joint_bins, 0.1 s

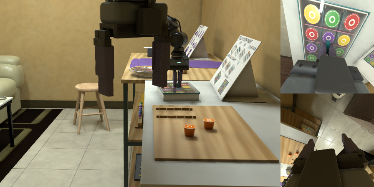R joints 82 25 -107 64 -68 2 131, 578 -214 278, 0 0 -100, 0 -100 0, 94. L joints -38 -1 75 74 -57 -45 124, -128 542 54, 0 0 -100, 53 85 0, 11. Torso joints 680. Base. Camera 1000 -518 389, -78 58 -24, 60 80 1

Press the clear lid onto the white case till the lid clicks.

128 128 128 128 128 128 128 255 128 128 129 129 127 128 129 0 128 128 128 128
